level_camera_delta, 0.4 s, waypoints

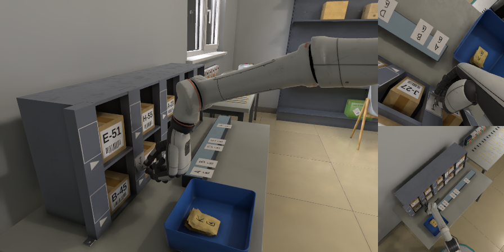R -117 382 634, -79 52 31, 48 85 -22, 1, tips 22 54 176, 33 76 177, 9 76 178, -14 58 91, -30 55 82. Base. Camera 485, 0 36 93, 100 -1 0

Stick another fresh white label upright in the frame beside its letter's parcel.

R491511503508500522499m500500500r500499501l500500501 B500500500
